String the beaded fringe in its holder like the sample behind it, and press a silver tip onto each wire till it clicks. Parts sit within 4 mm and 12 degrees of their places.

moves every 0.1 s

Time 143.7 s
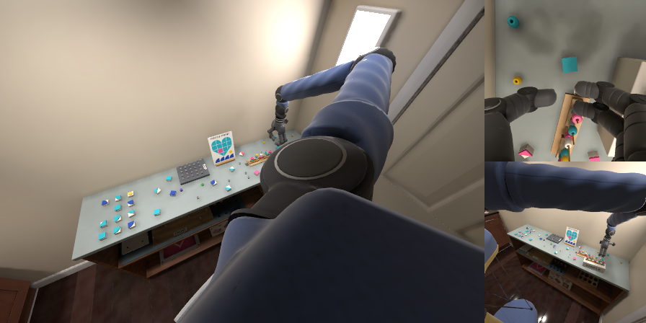C548 R567698475500600499558499419023t500477659i515522660m485522660e610549394 E442548

R543506541501484500500
R544506542501484500500
R544506541501485499500
R542506541501485499500
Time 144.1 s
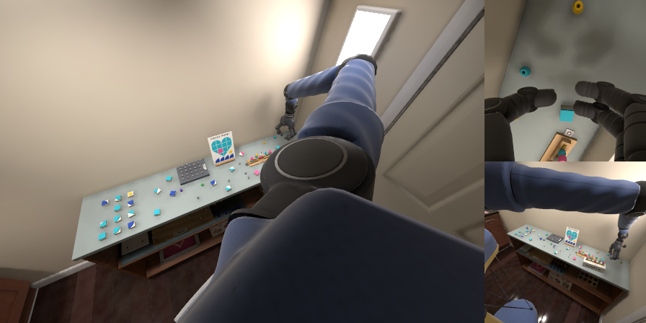C548 R586702494500600499576499435023t500477659i515522660m485522660e602555399 E442548

R540506539501485500500
R538506537502486500500
R533508532502488499500
R526511526502490499500e448546517
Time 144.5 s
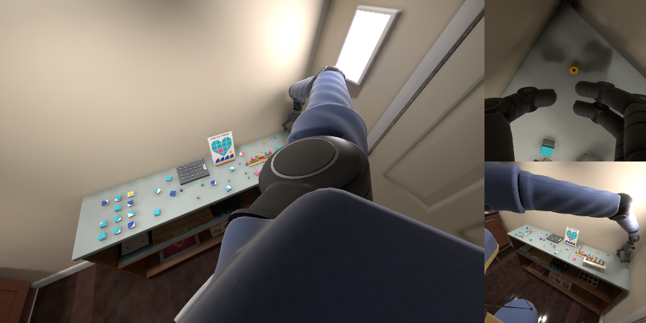C549 R602706509499600499587501451023t500477659i515522660m485522660e585567407 E442548

R516512516501493499500e457541510
R508509508501496499500e470537504
R503505501502498499500e483529501
Re490521499
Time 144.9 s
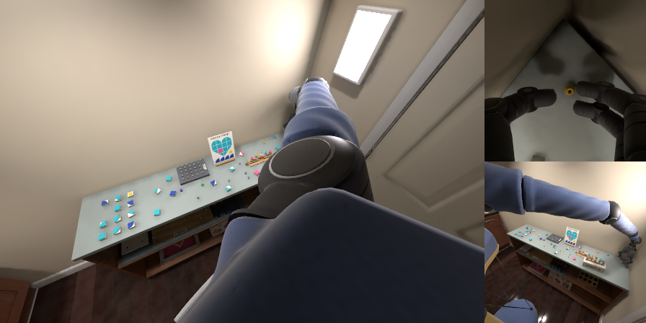C549 R606711513499600499590500457023t500477659i515522660m485522660e576577409 E442548

hold
hold
R499507495
R500515495
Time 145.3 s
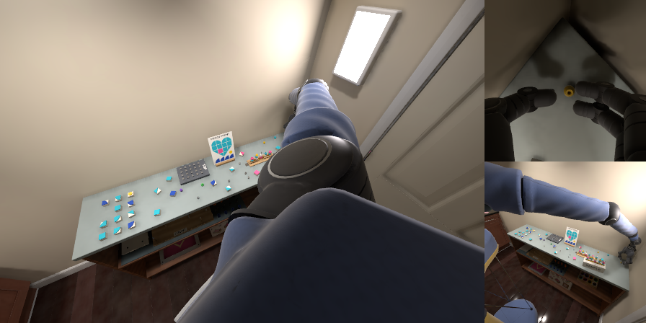C549 R606714513500600500590500456023t500477659i515522660m485522660e575578409 E442548

R500515495
R500510496e487528497
R500504495e489523498
Re490520499
